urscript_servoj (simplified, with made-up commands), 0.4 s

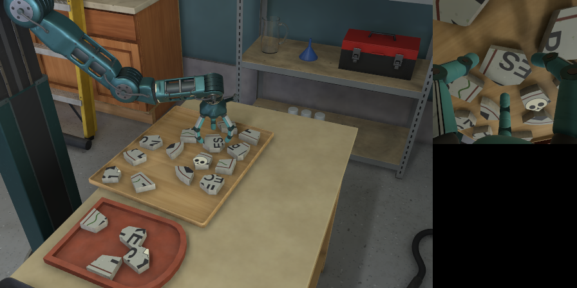R joints -23 38 60 41 -99 91, 507 262 53, 0 0 -100, 47 -88 0, 86, tips 0 -51 152, 45 26 153, -44 26 152. Torso joints 718. Base. Camera 1062 -829 899, -36 72 -59, 90 44 -2
servoj([-0.4067, 0.6604, 1.0397, 0.7078, -1.7205, 1.5899])
rq_move(106)
set_thumb([0.000, -0.051, 0.152])
set_index([0.045, 0.026, 0.153])
set_middle([-0.044, 0.026, 0.152])
set_torso([0.718])
set_base([0.000, 0.000, 0.0000])

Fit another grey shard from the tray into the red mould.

servoj([-0.4061, 0.6640, 0.9578, 0.7014, -1.6599, 1.5386])
rq_move(105)
set_thumb([0.000, -0.052, 0.152])
set_middle([-0.045, 0.025, 0.152])
set_base([0.000, 0.000, -0.0001])
